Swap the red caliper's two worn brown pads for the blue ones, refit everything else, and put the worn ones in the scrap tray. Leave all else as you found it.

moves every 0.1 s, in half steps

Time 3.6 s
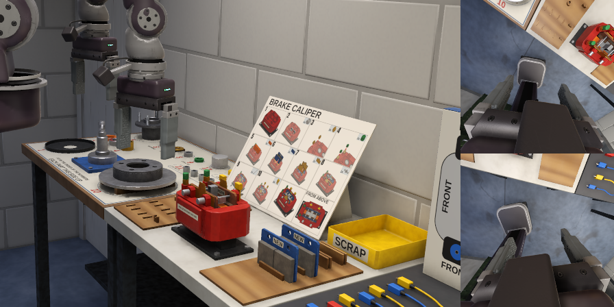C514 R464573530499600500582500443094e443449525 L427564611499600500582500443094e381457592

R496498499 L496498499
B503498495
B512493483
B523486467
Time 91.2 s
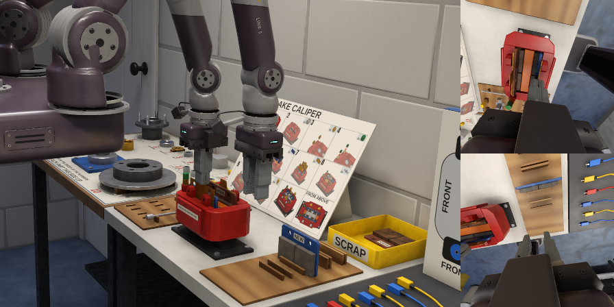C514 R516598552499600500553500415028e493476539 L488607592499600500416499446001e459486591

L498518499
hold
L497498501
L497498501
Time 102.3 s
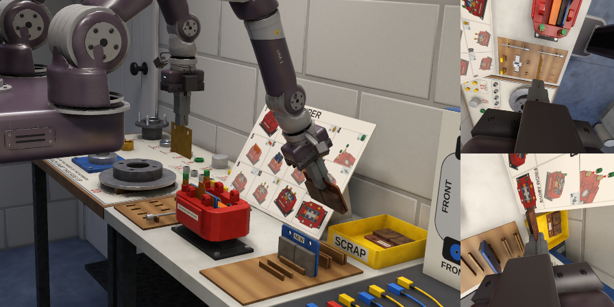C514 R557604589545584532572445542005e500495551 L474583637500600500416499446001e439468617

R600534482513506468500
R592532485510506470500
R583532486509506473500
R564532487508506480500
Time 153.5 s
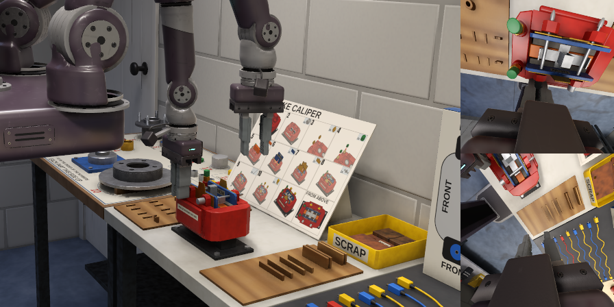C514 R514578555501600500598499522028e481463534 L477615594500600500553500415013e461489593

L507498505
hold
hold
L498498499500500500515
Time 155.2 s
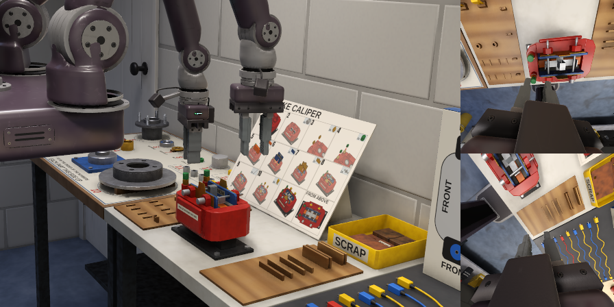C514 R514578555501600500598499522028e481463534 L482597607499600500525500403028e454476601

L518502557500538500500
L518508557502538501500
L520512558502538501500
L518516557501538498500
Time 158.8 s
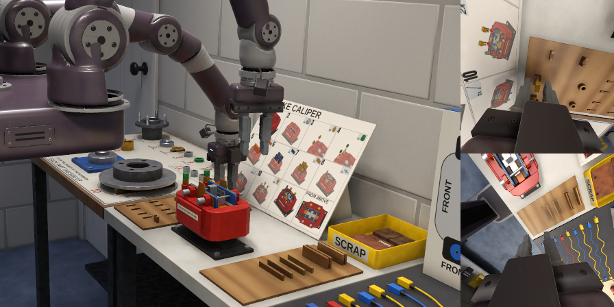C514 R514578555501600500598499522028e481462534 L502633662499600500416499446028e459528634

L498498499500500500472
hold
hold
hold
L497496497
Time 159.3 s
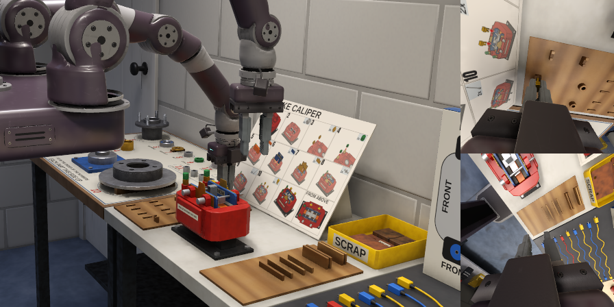C514 R514578555501600500598499522028e481462534 L502633662499600500416499446009e459528634

L497480497
L499464497
L499452487
L501448470
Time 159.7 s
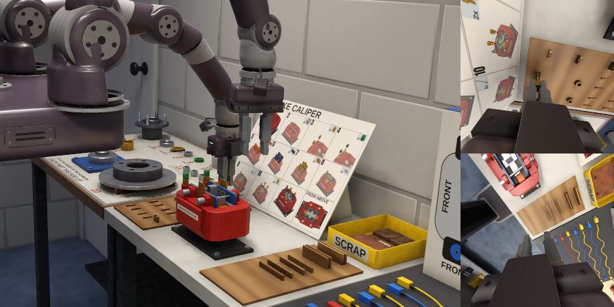C514 R514578555501600500598499522028e481462534 L502627661500600500416500446009e459521634

L503442445
L507438425
L507438408
L508442400
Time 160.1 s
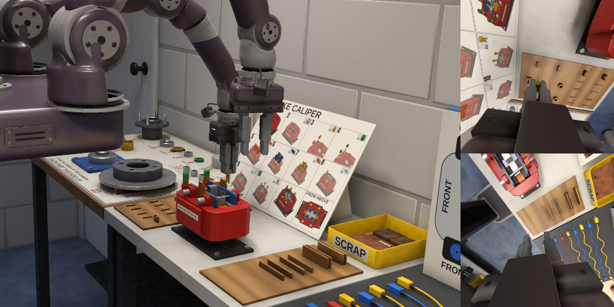C514 R514578555501600500598500522028e481462534 L504615647500600501416500446009e461505625

L510450396
L509458392
L510464390
L508468389
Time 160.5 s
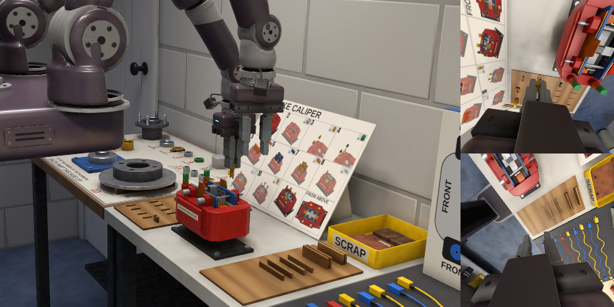C514 R514578555501600500598499522028e481463534 L506606625499600501416500446009e463494612

L510472390
L509476392
L508482400
L507490414
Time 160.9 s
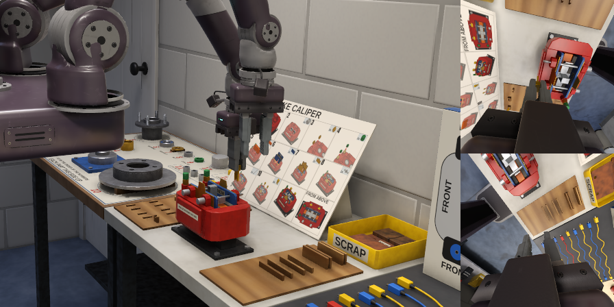C514 R514578555501600500598499522028e481463534 L508601603499600501416500446009e464489598

L504502441
L502510464
L500508485
hold
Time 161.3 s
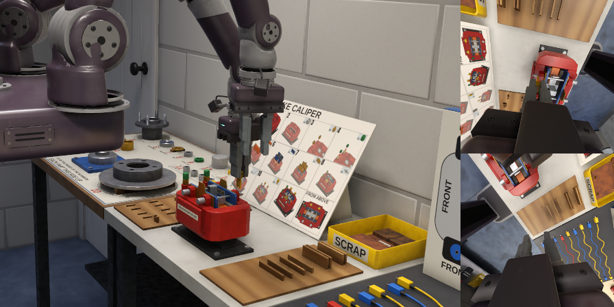C514 R514578555501600500598499522028e481463534 L509602594499600501416499446009e464491593

hold
hold
hold
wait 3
L497508501
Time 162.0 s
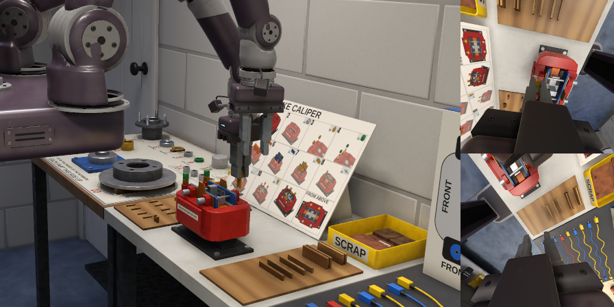C514 R514578555501600500598499522028e481463534 L509602594499600500416499446009e464491593

L496516500
L496520500
L497518501
L497516501
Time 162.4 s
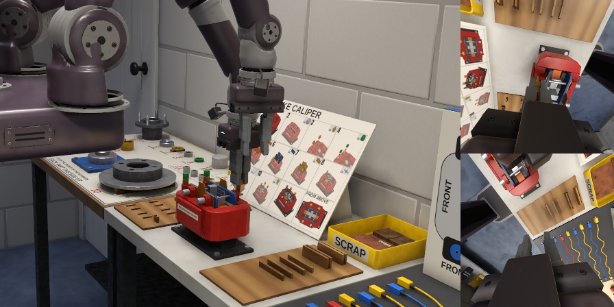C514 R514578555501600500598499522028e481463534 L509606594499600500416499446009e466494593

L497516501
L498516499
L498514499
L498518499
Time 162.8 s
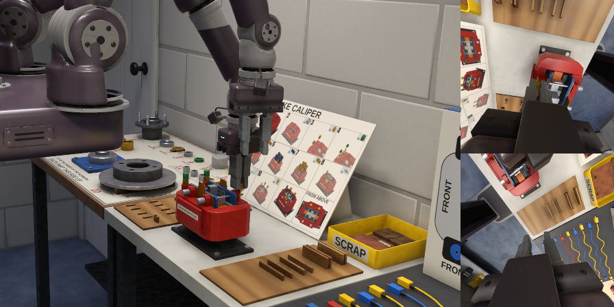C514 R514578555501600500598499522028e481462534 L509609594499600501416500446009e466496593

L497522501
L498522499
hold
hold
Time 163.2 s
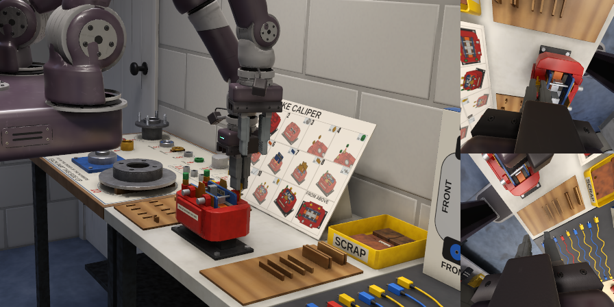C514 R513578555501600500598499522028e481463534 L509609595499600501416500446009e467496593

L498516499
L498508499
L498502499
L498496499
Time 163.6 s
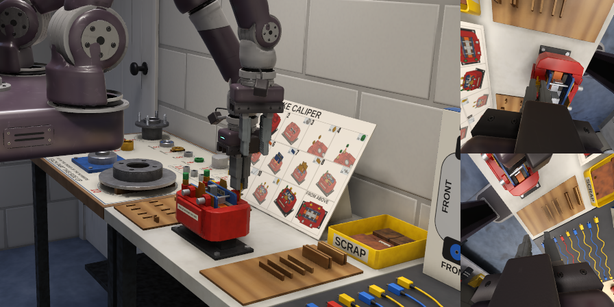C514 R514578555500600500598499522028e481463534 L509609595499600501416499447009e466496593

L498494499
hold
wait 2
L498498499
hold
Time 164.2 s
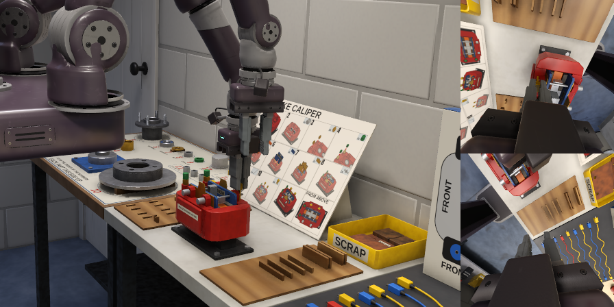C514 R514578555501600500598499522028e481462534 L509609595499600501416499447009e466496593

hold
hold
L497498501500500500519
hold
hold
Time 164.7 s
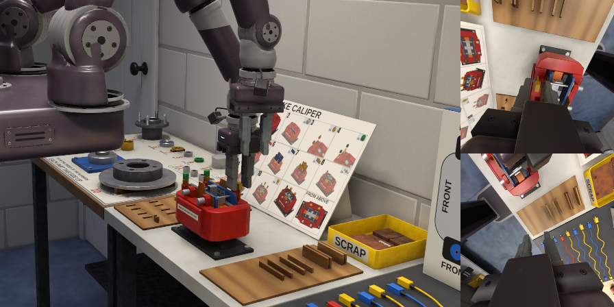C514 R514578555501600500598499522028e481463534 L509609595499600501415499447028e466496593

L496498499
hold
L497482501
L497464503
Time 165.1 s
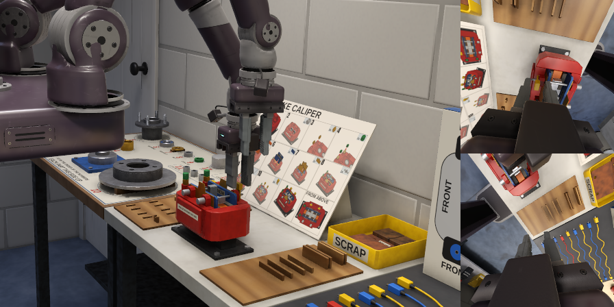C514 R514578555500600500598499522028e481463534 L509606595499600501416500447028e466495593

L495456517
L490462535
L486480561
L483502586
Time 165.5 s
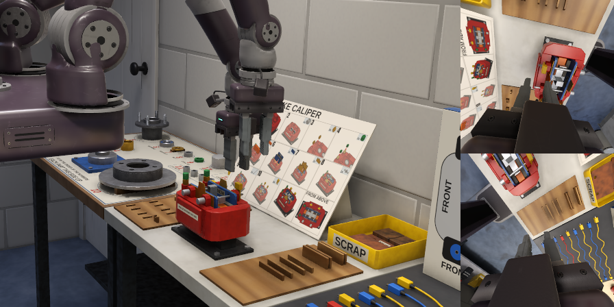C514 R514578554501600500598499522028e481463534 L507601604499600500415499447028e463489597

L479518601
L479526606
L478532603
L478532603
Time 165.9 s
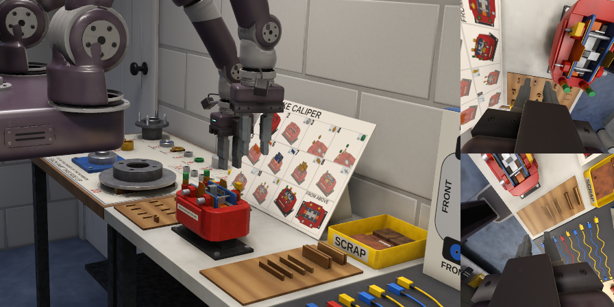C514 R514578555501600500598499522028e481463534 L503607626499600500415499447028e462493611

L478534603
L480534604
L480534604
L480534604
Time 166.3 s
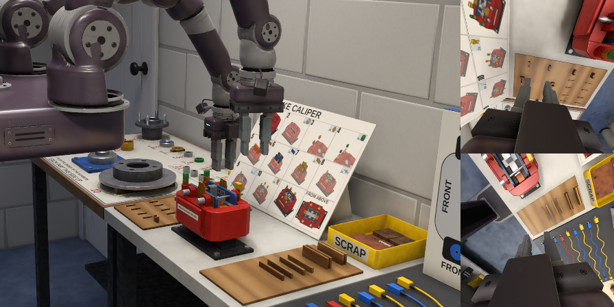C514 R514578555501600500598499522028e481462534 L499614648499600499415499447028e460502625

L479536601
L479536599
L481536589
L485534580
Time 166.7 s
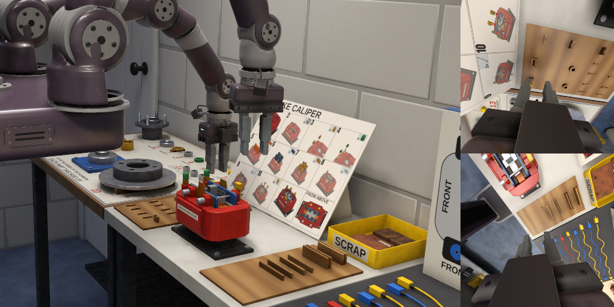C514 R514578555501600500598499522028e481462534 L495622668499600499415499447028e456514637

L489534560
L491532537
L496520516
hold
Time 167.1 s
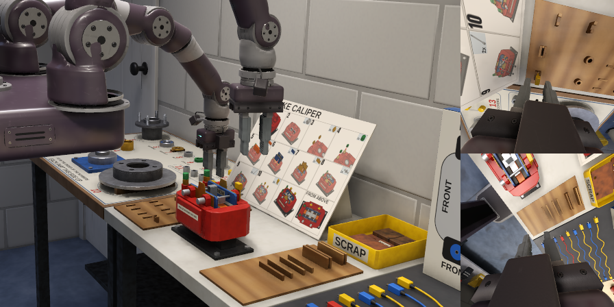C514 R514578555501600500598499522028e481462534 L494627675499600500415499447028e453524641

hold
L499498497
hold
hold
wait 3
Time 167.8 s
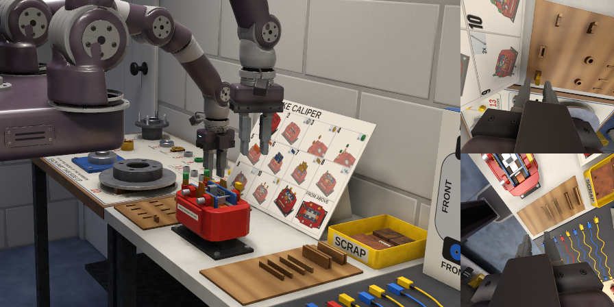C514 R514578555501600500598499522028e481462534 L494627675499600500416499447028e454524641

L499510497
L497522497
L497526497
L498522499
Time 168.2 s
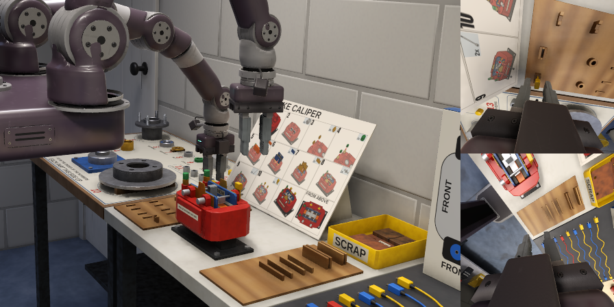C514 R514578555501600500598499522028e481462534 L494631675499600500416499447028e454528641

L498512499
hold
hold
hold
hold
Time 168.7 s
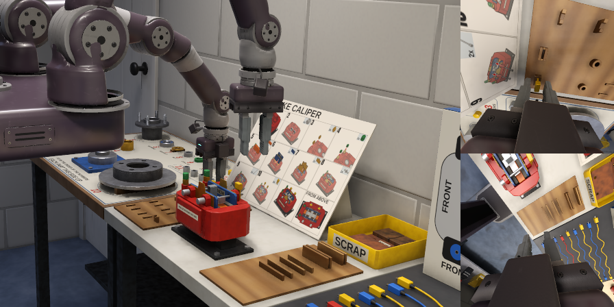C514 R514578555501600500598499522028e481462534 L494633675499600500416499447028e453530641

L498498499500498500472
hold
hold
hold
L499496497
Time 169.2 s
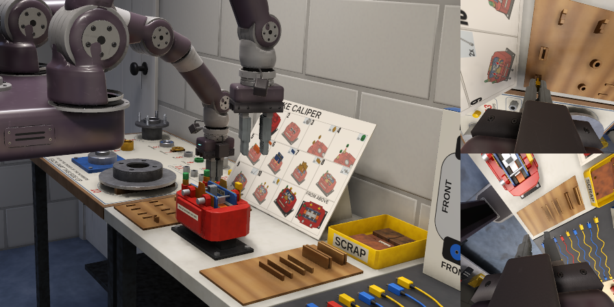C514 R514578555501600500598499522028e481462534 L494633675499600500416499446009e453530641

L499482497
L500466496
L500456485
L500456468
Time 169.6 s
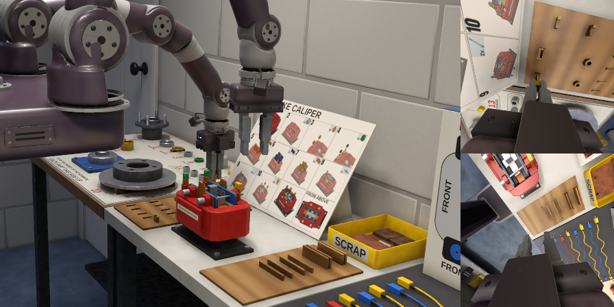C514 R514578555501600500598499522028e481462534 L494626673500600500416500446009e454523641

L503454445
L505452422
L508448406
L507448397
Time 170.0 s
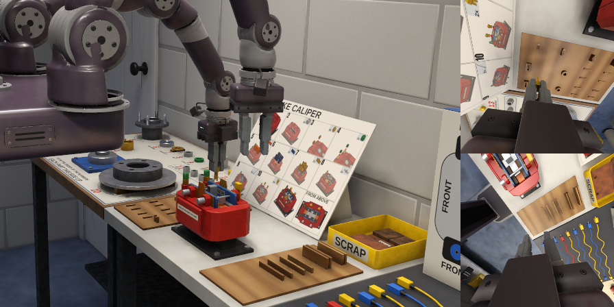C514 R514578555501600500598500522028e481462534 L496616657500600501416500446009e457508633

L507450393
L508450393
L508450393
L508450393
